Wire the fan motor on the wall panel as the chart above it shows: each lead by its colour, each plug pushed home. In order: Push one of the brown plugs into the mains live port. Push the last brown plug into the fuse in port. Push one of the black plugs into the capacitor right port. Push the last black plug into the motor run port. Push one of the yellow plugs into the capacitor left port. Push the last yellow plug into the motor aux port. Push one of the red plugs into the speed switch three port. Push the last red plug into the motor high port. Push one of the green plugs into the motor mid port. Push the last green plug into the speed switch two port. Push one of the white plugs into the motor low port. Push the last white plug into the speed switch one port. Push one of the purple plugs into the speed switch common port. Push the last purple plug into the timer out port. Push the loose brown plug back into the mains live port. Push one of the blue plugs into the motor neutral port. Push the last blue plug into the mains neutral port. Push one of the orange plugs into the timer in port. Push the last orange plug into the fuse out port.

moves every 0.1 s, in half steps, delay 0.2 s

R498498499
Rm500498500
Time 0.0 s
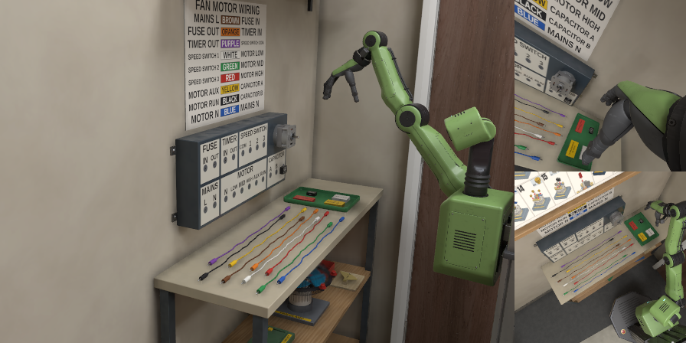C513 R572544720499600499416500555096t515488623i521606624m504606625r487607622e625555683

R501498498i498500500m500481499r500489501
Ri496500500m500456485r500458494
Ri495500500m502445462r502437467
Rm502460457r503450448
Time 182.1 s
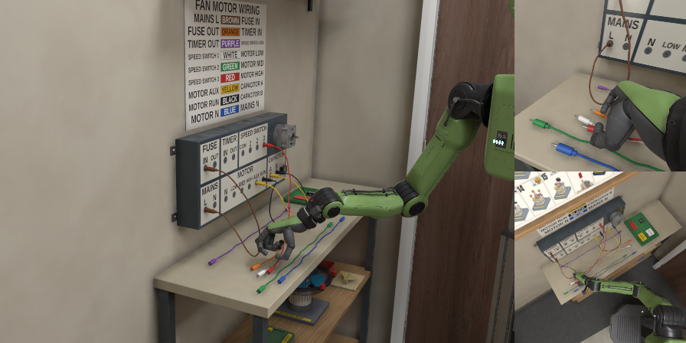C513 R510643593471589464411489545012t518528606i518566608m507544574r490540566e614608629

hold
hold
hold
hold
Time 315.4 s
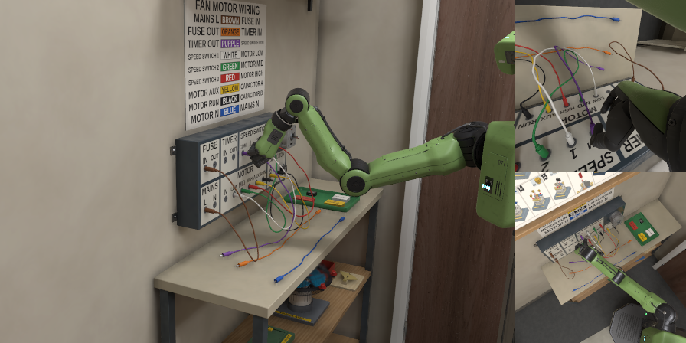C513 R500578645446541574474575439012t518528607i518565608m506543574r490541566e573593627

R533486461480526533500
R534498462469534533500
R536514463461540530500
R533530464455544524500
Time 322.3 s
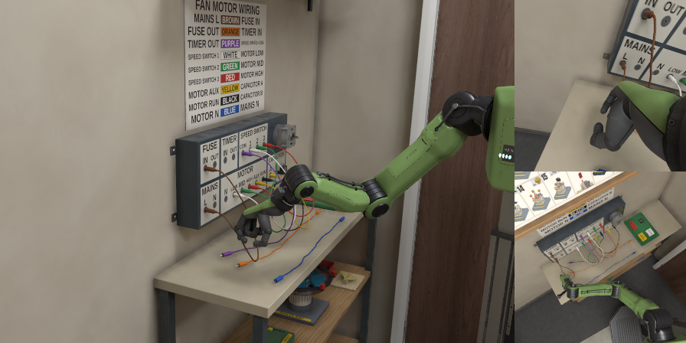C513 R495628579481595477424500565012t518528607i518565608m506543574r490541566e584603612

R463556592494522517500
R457544595493522519500
R454528596492522521500
R457520591490518520500
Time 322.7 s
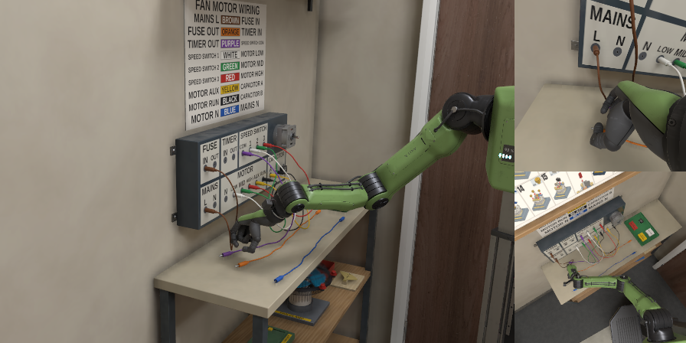C513 R488639601467592479437495577012t518528607i518565608m506543574r490541566e587601624

R473526561493510512500
R489532526
R498522503
R500510496
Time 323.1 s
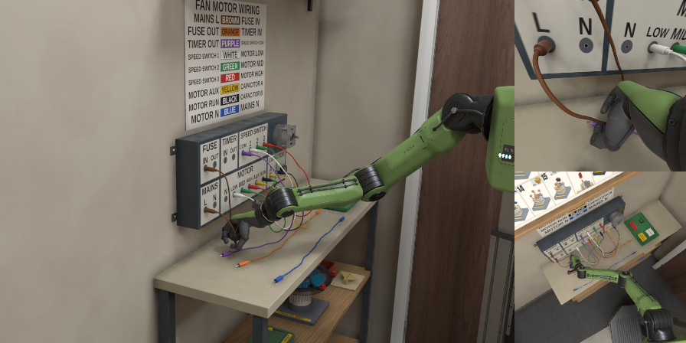C513 R480645618455586477446494584012t518528607i518565608m506543574r490541566e586597631

hold
hold
R500504496500502500500i500500499
hold
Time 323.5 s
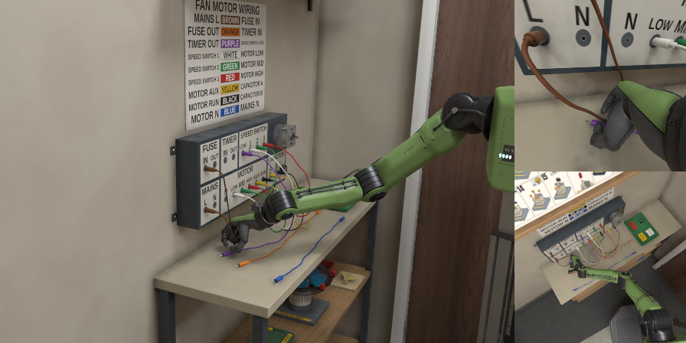C513 R479646618455587477446494584012t518528607i518565608m506543574r490541566e586597631

R500512496m500501501
R501526498499502497500
R501538498498502496500
R500540496497502498500
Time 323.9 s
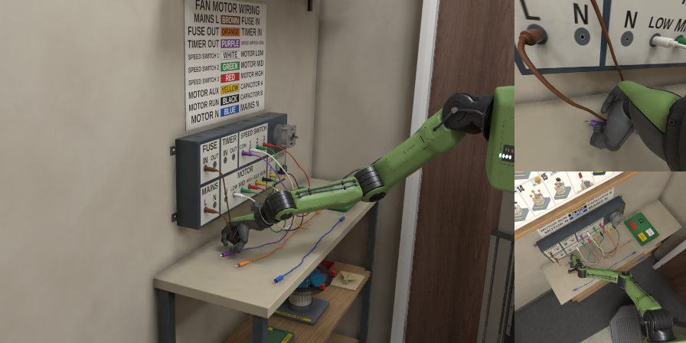C513 R479647619456587477446494584012t518528607i518566607m506544574r490541566e586597630

R503534495497500498500i499500500
R503526495
Rt499506500i500496501
Rt500506500
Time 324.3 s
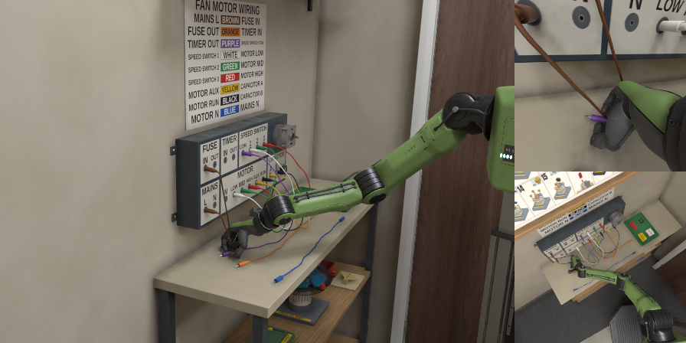C513 R479651618457587476446496584012t518528607i517566607m506544574r490541566e585598628

Ri501495500
Ri501494500m500500501
Ri501494500
Rt500501500i501495500
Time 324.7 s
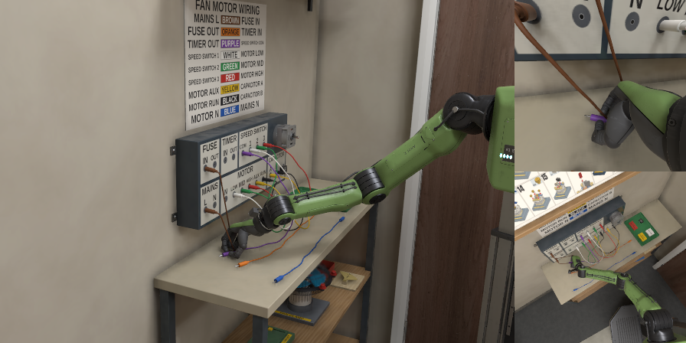C513 R479651619457587477446496584004t518533607i518561608m506544574r490541566e585598628

Rt500502499i501494499m500500501
Rt500499499i500499499
Rt500503498i500495498m500500499r500500499
Rt501507496i501492495m500500497r500500497
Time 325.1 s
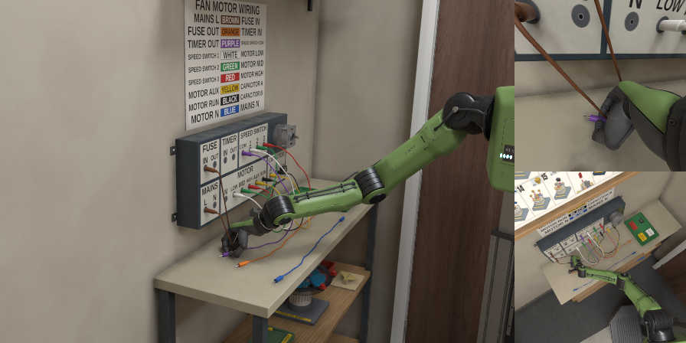C513 R479651619457587477446496584001t518534607i519556609m506544573r490541566e585598628

Rt500506497i501494497m500500497
Rt500507497i501493496m500500497r500500497
R502508497m500500497r500500497
R500490496501502503500t500508496i501492495m500500497
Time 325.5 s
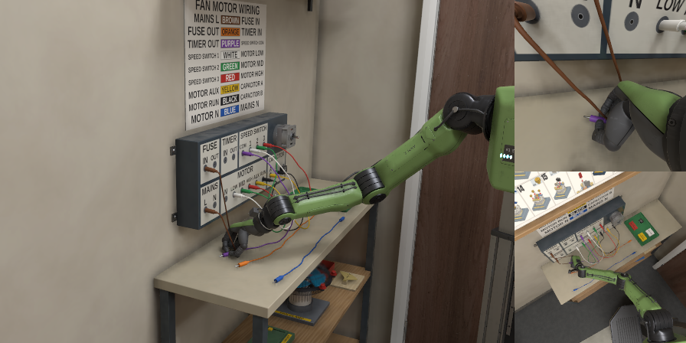C513 R479651619457587477446496584001t518534606i519556608m506544570r490541563e585598628

R502476485500502504500t501509495i502491495m500500497r500500497
R508472467494502506500
R517478440489502507500t501508496i502492496m500500497r500501497
R528488412484498504500t500505498i500494497m500501498
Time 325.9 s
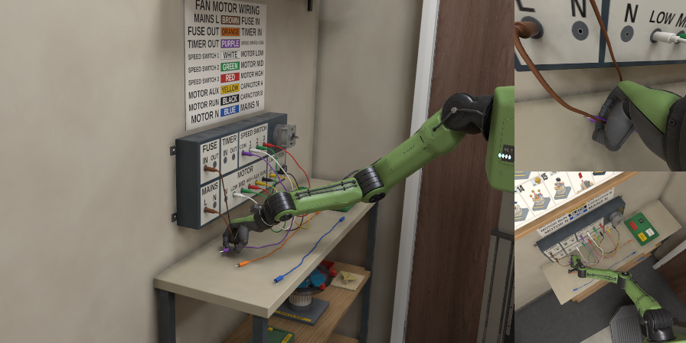C513 R480646617455586477447496585001t518534606i519556608m506544566r490541559e586597630

R537496392483496501500i500495497
R540498386482494499500r499501499
R543494386483494497500t500506497i501494496
R551486388485494498500t500505498i501495497
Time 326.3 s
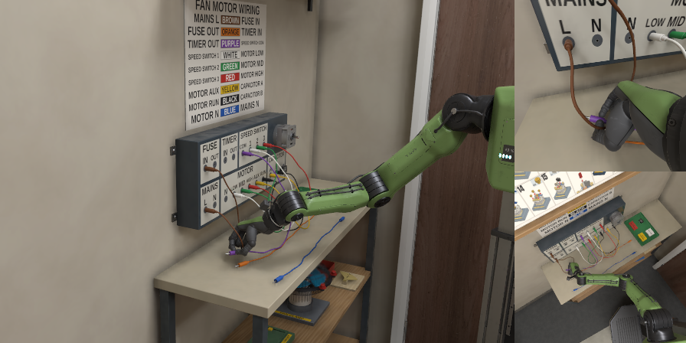C513 R487643598454582465445505584001t518534607i519555609m506545564r490542557e590602627

R560482396486492496500i501494497
R571482405489492496500t501506497
R574484419491492495500t501507497i502493496m500500499
R568490438493494496500t501508496i502492495
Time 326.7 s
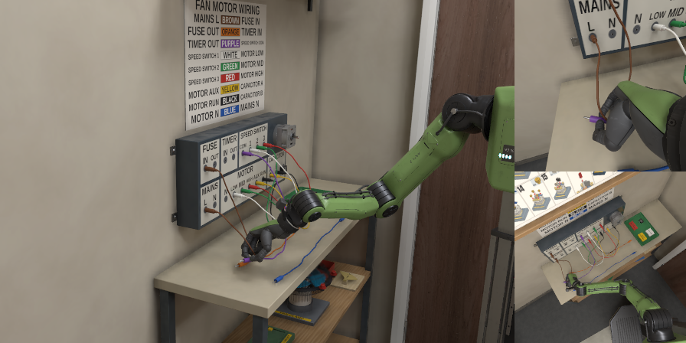C513 R497639580458579455442514580001t517534607i519555609m506545564r489543557e593606622

R549496457t501509496i502491495r500501499
R527504474499498497500t501510495i501490494
R514510480
hold
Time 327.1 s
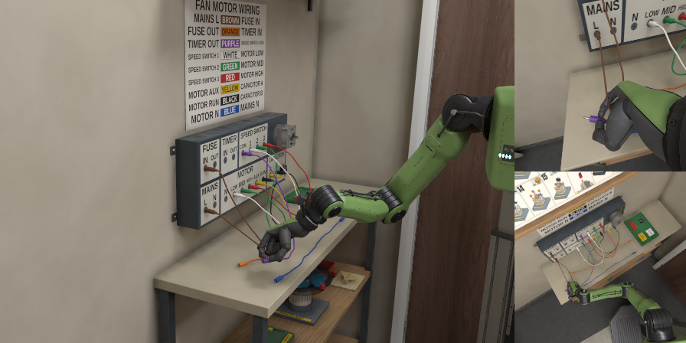C513 R508635571462578450440520577001t518534607i520555609m506545564r489543556e598610620

R509508485
hold
hold
hold
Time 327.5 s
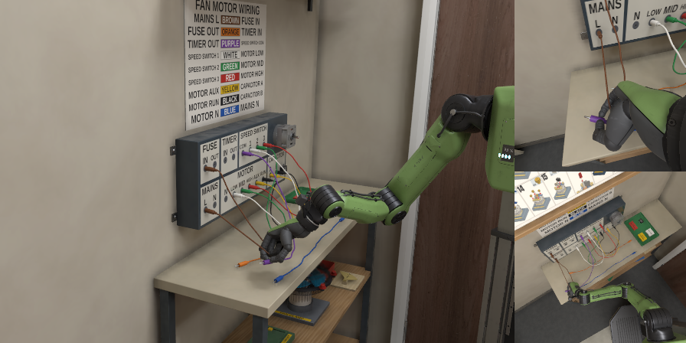C513 R508635570463578450439520577001t517534607i519556609m506545564r489544556e598610619

R508508491
hold
hold
R507506481494514494500
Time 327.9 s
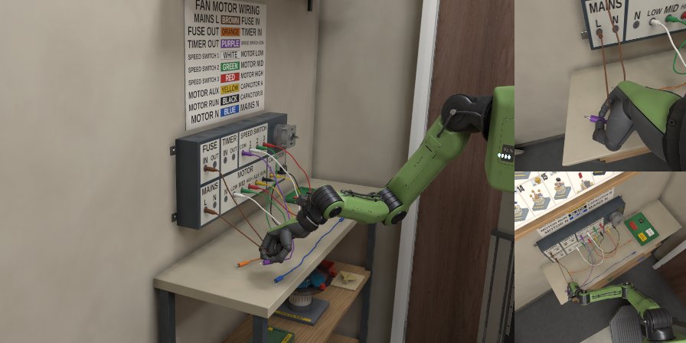C513 R508635570463578450439520577001t517534607i519556609m506545564r489544556e598611619

R506500466487528487500
R507474446481538481500
R510446429479540476500
R519416430487530478500
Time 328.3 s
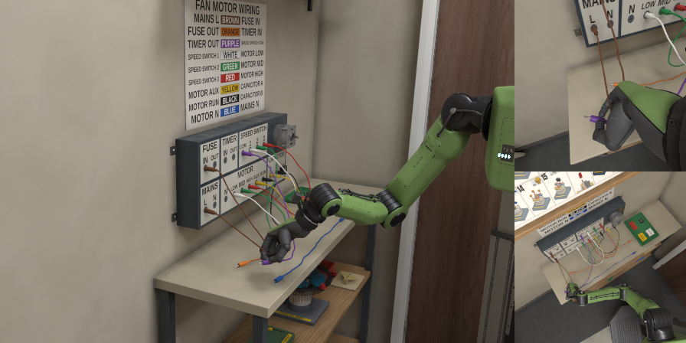C513 R508632565462577449454532583001t517534607i519556609m506546564r489544556e595611611

R527394439495514485500
R518382448498496499500
R508386449498482511500
R501390447504466521500
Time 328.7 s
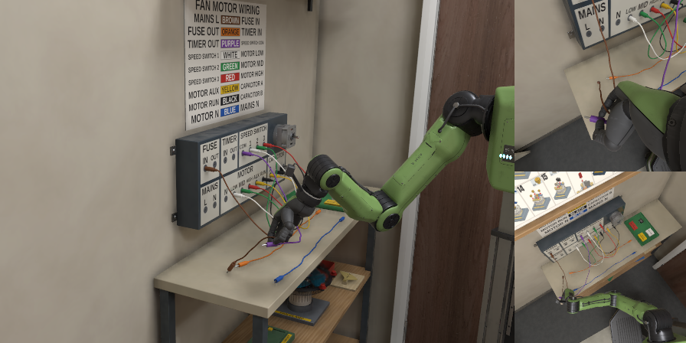C513 R511613555464577448467542585001t517534607i519556609m506545563r489544556e587607598

R502400450514454523500t501507496i501492495
R503444472530450516500t501505498i501494497
R498498499543452507500m500500501r500499501
R477550514545458503500
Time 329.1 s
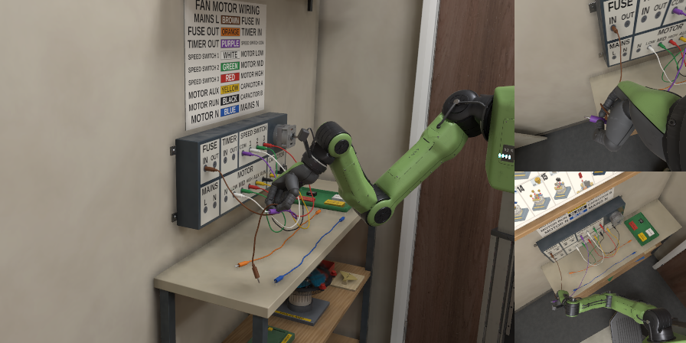C513 R511591549469576443440531574001t517534607i518555609m506545563r489544556e580601591

R456584515538462507500
R433594506529466513500t500506497
R418590500523470516500t500507496i501493496
R416590501518476513500t501508496
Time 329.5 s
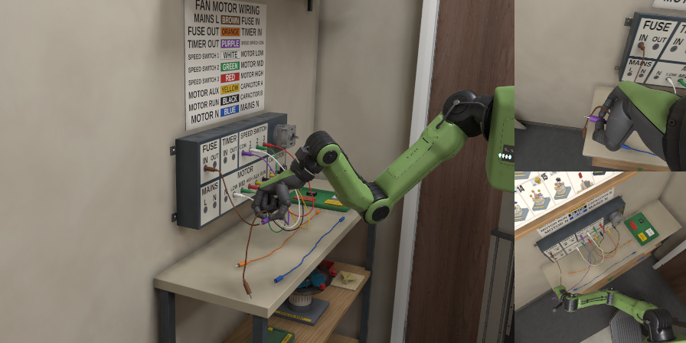C513 R502605556481591462417505555001t517534607i519555609m506545563r489543557e581602598

R420590508515484509500t501509496i502492495m500500499
R434580509510490506500t501510495i502491494r500501499
R450564510507494504500i502490494
R473538502
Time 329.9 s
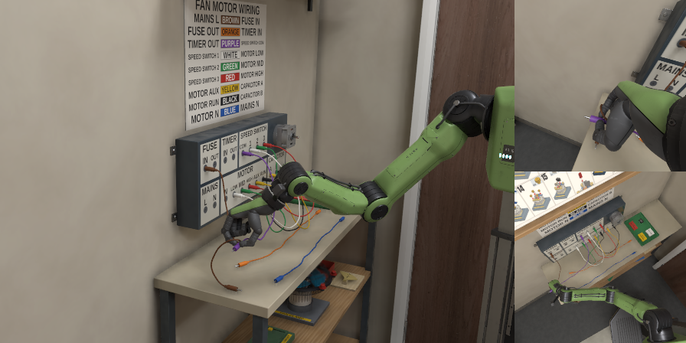C513 R486621559480593470410495543001t517534607i519555609m506545563r489543557e580601600

hold
Rt502509495i502491495
Rt501506497i501494497
Rt501505497m500500501
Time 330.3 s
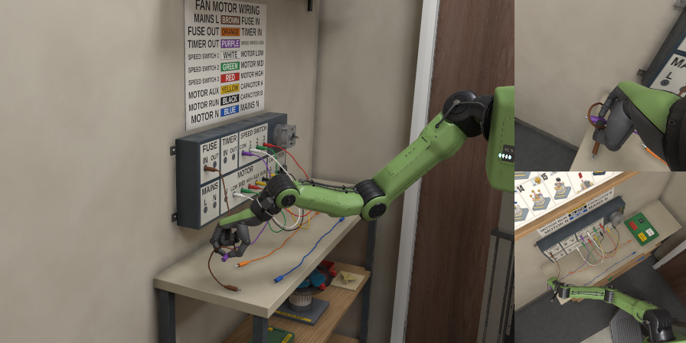C513 R481628561480594471409493542001t517534607i519555609m506545563r489544556e579600599

Rr500499501
hold
R503514488m500500501e496508495
R503530488e496524495
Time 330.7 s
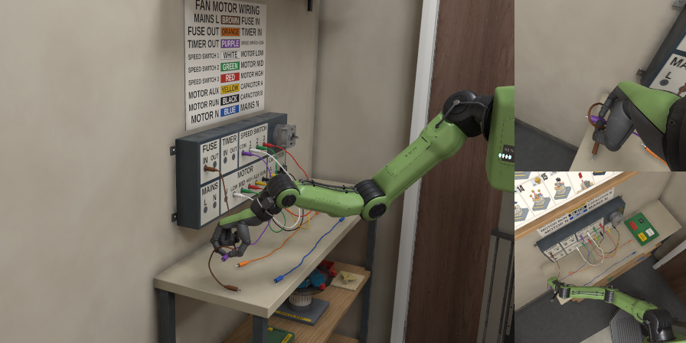C513 R481628562480594471409493542001t517534607i519555609m506545563r489543556e579600599

R503548488e497536493
R501556487e499540495
R502554485e497540493
R502548485e497540493
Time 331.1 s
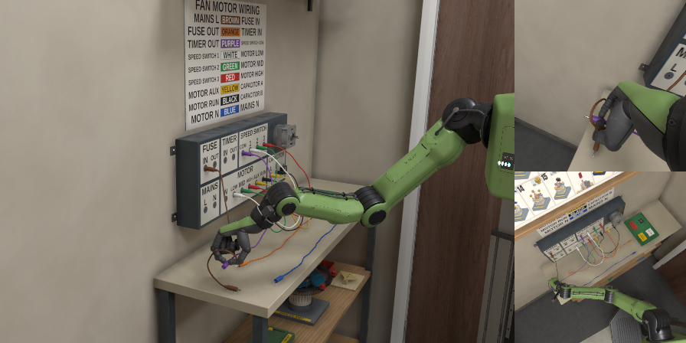C513 R481636562480594471409493542001t517534607i519555609m506544564r489543556e579607599

R503536488e494538494
R503520488e494524494
hold
hold
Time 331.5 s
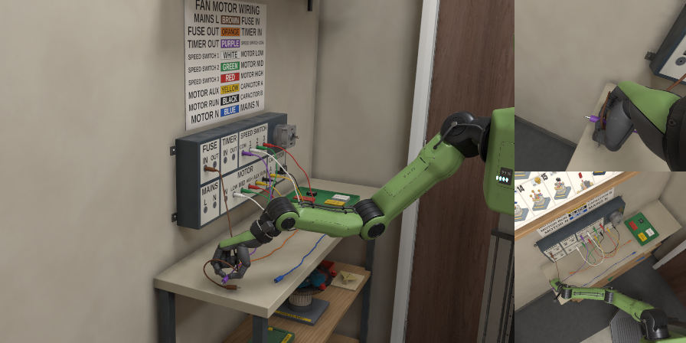C513 R481643562480594471409493542001t517534607i519555609m506544564r489543557e579614599

hold
hold
hold
hold
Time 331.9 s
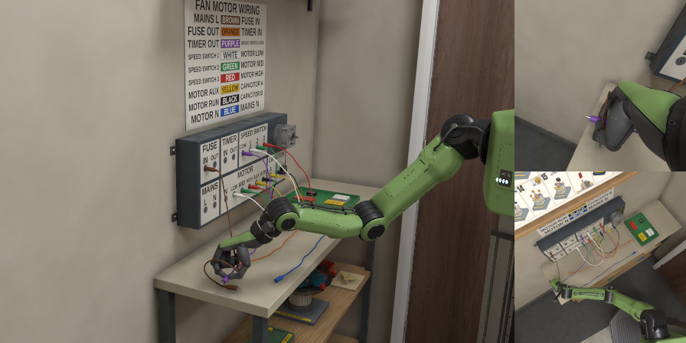C513 R481643562480594471409493542001t517534607i519555609m506544564r489543557e579615599

R482496491499506497500
R462486498495514497500
R456480511484528500500t500506497
R461484526476540502500
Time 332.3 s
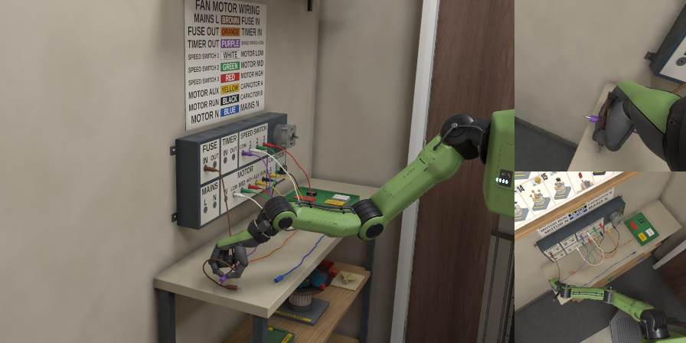C513 R477641562480593470411496546001t517534607i519555609m506544564r489543557e575612597

R468496546474544505500
R473510561479540508500
R475520576495524509500
R476524579512506507500
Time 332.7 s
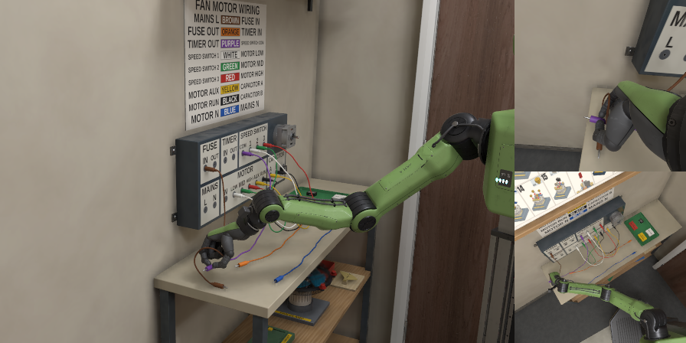C513 R470639571469587462426504567001t517534607i518555609m506544564r489543557e573609599

R483530551
R494536517
R501526498503500499500
hold
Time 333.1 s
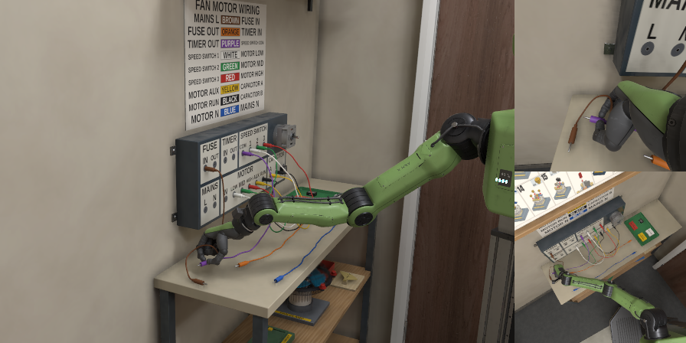C513 R466645586464587466430499571001t517534607i518555609m506544564r489543557e573608606

hold
Rr500500501
R500504493
hold
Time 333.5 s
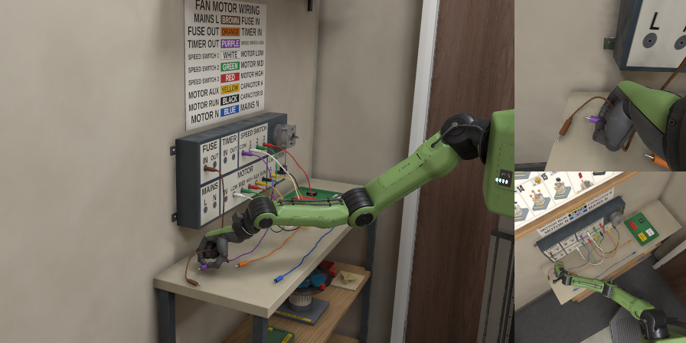C513 R466646586465587467430499571001t517534607i518555609m506544564r489543557e573608606

hold
hold
R499514495499500502500
R498524496
R499530495499498502500
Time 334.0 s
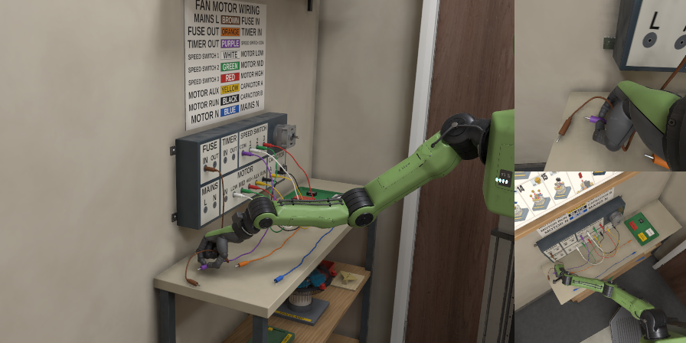C513 R466646586464587466430499571001t517534607i518555609m506544564r489543557e573608606

R501524491500498500500
R502516492t501504498i501498497m500500502r500499502
R502508492t501499500i500504499m500500504r500499505
Rt500497500i499508499m500499508r500499505
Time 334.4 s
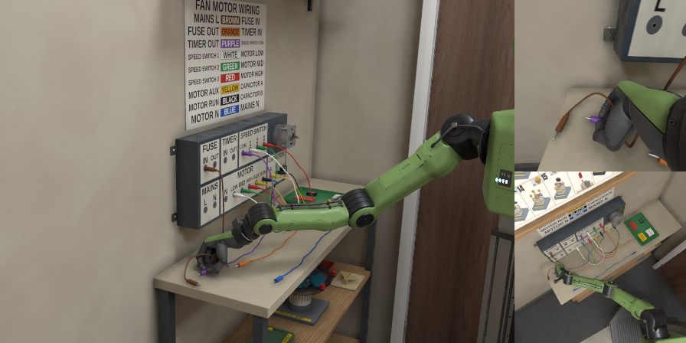C513 R465651587464587466429499570001t517534607i518555609m506544564r489543557e573608606

Rt500496500m500499507r500499506
Rm500500505
hold
Rm500500502
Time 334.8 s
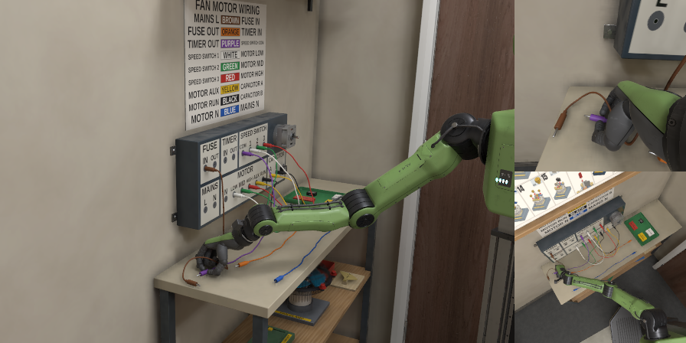C513 R466652587465587466429499570006t517532607i518562608m506543571r490541563e573608606

hold
R501510494
R503516495t500504500i501496500
R501514494t500505500i501495500
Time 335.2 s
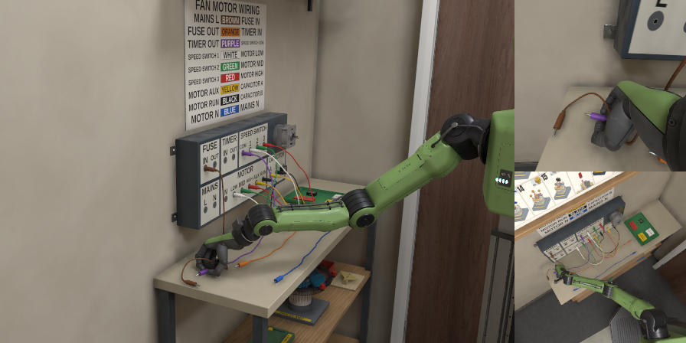C513 R466652587465587466429499570008t517530606i518564608m506543574r490541566e573608606

R501514494i501495500
Ri500495500
Ri500495500
Rt499499500i500498499
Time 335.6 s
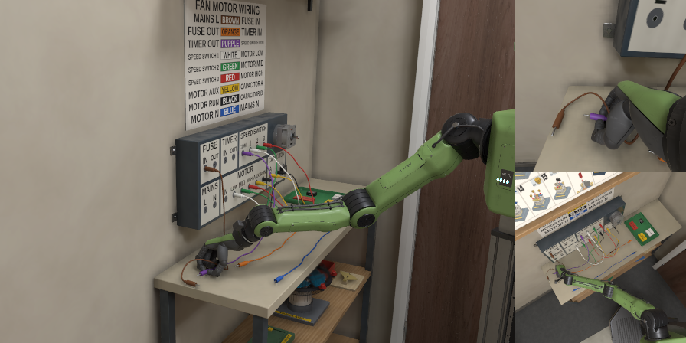C513 R466652587464587465429499570002t518534606i519559608m506543574r490541566e573609606

Rt500504498i501495497m500500498r501500498
Rt500508496i501492495m500500497r500500497
R502508492i501492496m500500497r500500497
R503488495503502499500m500500497r500500497
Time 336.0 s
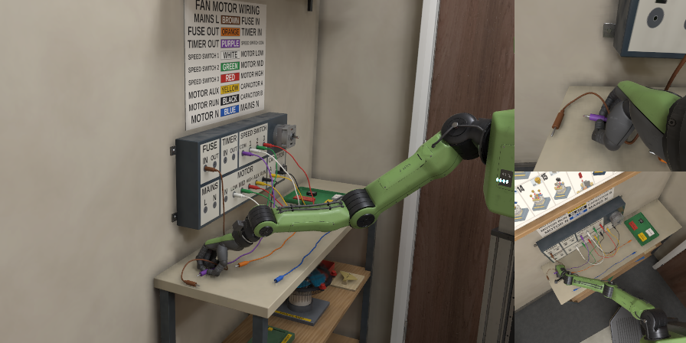C513 R466652587464587465429499570001t518534606i519557607m506543574r490541565e573609606

R503468495m500500497r500500497
R504458481508498495500t500506497i501493497m500500497
R509464461512490488500t500504498i501495498m500500497r500501497
R524474426513488475500t500503499i501496499m500500497
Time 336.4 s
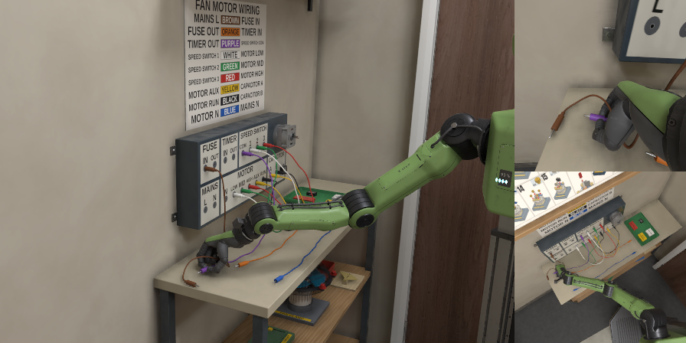C513 R466649587464587467429498571000t518535606i519556607m506543570r490541561e574609607

R543486397506492464500m500500497r500501498
R554488390488510465500t500504498m500501498r500501498
R560488401476532474500t501506497i501494497m500501498
R572488431474550482500t501507497m500501498
